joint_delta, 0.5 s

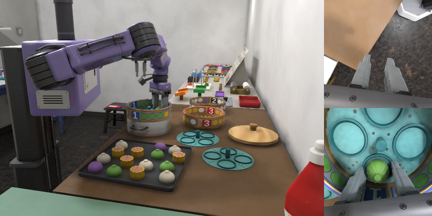R joints 109 -5 71 87 -44 -85 71, 396 126 979, 0 0 -100, -63 77 0, 50. L joints 125 110 81 136 34 154 -118, 293 411 1093, 0 1 -100, -99 -15 0, 29. Torso joints 785. Base. Camera 396 -1025 1303, 1 96 -27, 100 -1 0

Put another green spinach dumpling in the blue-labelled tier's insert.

R515503508501519488497500 B500500500
